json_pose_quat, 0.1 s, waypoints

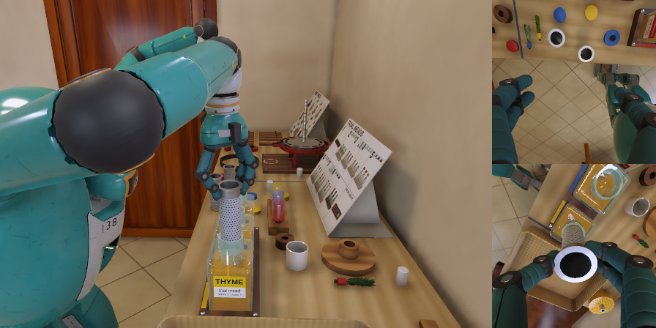R 407 -87 280, 4 1 -100, 80 60 4, 30, tips 0 -24 145, 12 21 146, -12 25 146. L 308 410 334, 0 0 -100, 0 -100 0, 101, tips 0 60 146, 12 -58 147, -12 -58 147. Base. Camera 458 -685 544, -3 94 -34, 100 3 0
{"right": {"position": [0.407, -0.087, 0.280], "rotation": [0.019, 0.449, 0.893, 0.012], "gripper": 0.030, "thumb": [0.000, -0.024, 0.145], "index": [0.012, 0.021, 0.146], "middle": [-0.012, 0.025, 0.146]}, "left": {"position": [0.308, 0.410, 0.334], "rotation": [0.001, 1.000, -0.001, 0.001], "gripper": 0.101, "thumb": [0.000, 0.060, 0.146], "index": [0.012, -0.058, 0.147], "middle": [-0.012, -0.058, 0.147]}, "base": [0.000, 0.000, 0.000]}

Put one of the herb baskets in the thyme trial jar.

{"right": {"position": [0.407, -0.086, 0.239], "rotation": [0.013, 0.449, 0.893, 0.008], "gripper": 0.014, "thumb": [0.000, -0.002, 0.137], "index": [0.012, 0.006, 0.141], "middle": [-0.012, 0.003, 0.139]}, "left": {"rotation": [0.000, 1.000, -0.005, 0.000], "gripper": 0.102, "thumb": [0.000, 0.061, 0.146], "index": [0.012, -0.059, 0.147], "middle": [-0.012, -0.059, 0.147]}}
